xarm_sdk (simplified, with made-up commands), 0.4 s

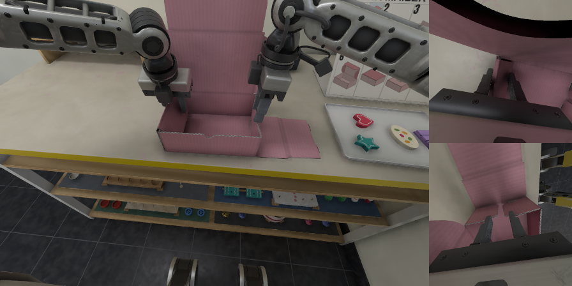R 461 -71 86, 0 9 -100, -100 0 0, 36. L 497 148 52, 26 0 -97, 0 -100 0, 33. Base. Head 5 50. Camera 116 7 364, 64 6 -77, 9 -100 0
right.set_servo_cartesian([461.2, -70.8, 86.0, -179.8, 4.9, -90.2])
right.set_gripper_position(280)
left.set_servo_cartesian([497.1, 148.2, 52.3, 179.8, -15.1, 0.2])
left.set_gripper_position(255)
base.move(0.0, 0.0, 0.0)
head.move(5.0, 50.0)

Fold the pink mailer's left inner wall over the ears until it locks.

right.set_servo_cartesian([461.3, -71.1, 83.4, -180.0, 4.8, -90.2])
right.set_gripper_position(282)
left.set_servo_cartesian([496.9, 150.5, 47.9, 180.2, -15.0, 0.2])
left.set_gripper_position(254)
base.move(0.2, 0.0, 0.0)
head.move(5.2, 49.8)
